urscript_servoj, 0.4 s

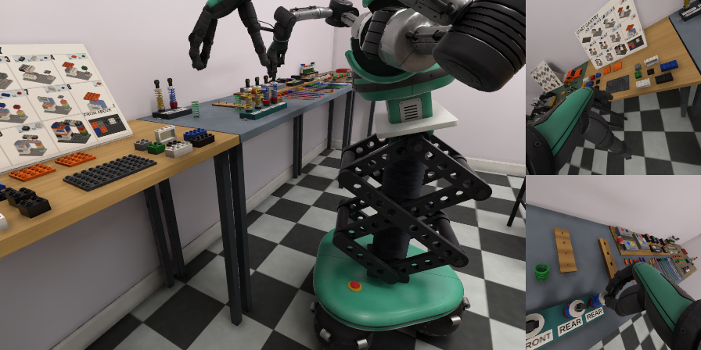R joints 142 54 -115 126 80 -103 122, 473 -234 936, 0 0 -100, 53 -85 0, 8, tips 15 34 125, 24 57 125, 7 57 126, -10 40 58, -22 41 53. L joints 119 114 -68 130 92 -89 27, 362 432 1020, -1 -1 -100, -98 -19 1, 96, tips 15 12 123, 21 -106 124, 4 -106 125, -13 -107 122, -28 -104 102. Torso joints 148. Base. Camera 139 951 1042, 29 -87 -41, -95 -30 -3
servoj([2.4741, 0.9414, -2.0055, 2.1943, 1.3892, -1.8043, 2.1335]) # right
rq_move(234) # right
set_thumb([0.015, 0.034, 0.125]) # right
set_index([0.024, 0.057, 0.125]) # right
set_middle([0.007, 0.057, 0.126]) # right
set_ring([-0.010, 0.040, 0.058]) # right
set_little([-0.022, 0.041, 0.053]) # right
servoj([2.0844, 1.9870, -1.1831, 2.2712, 1.6092, -1.5486, 0.4748]) # left
rq_move(0) # left
set_thumb([0.015, 0.012, 0.123]) # left
set_index([0.021, -0.106, 0.124]) # left
set_middle([0.004, -0.106, 0.125]) # left
set_ring([-0.013, -0.107, 0.122]) # left
set_little([-0.028, -0.104, 0.102]) # left
set_torso([0.148])
set_base([0.000, 0.000, 0.0000])

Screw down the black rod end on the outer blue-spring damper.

servoj([2.5158, 1.3112, -2.0104, 2.3495, 1.2625, -1.3607, 1.1931]) # right
rq_move(187) # right
set_thumb([0.015, 0.027, 0.125]) # right
set_index([0.024, 0.066, 0.125]) # right
set_middle([0.007, 0.067, 0.125]) # right
set_ring([-0.010, 0.041, 0.063]) # right
set_little([-0.022, 0.040, 0.057]) # right
servoj([2.0844, 1.9864, -1.1830, 2.2696, 1.6096, -1.5487, 0.4742]) # left
set_base([0.000, 0.000, 0.0001])
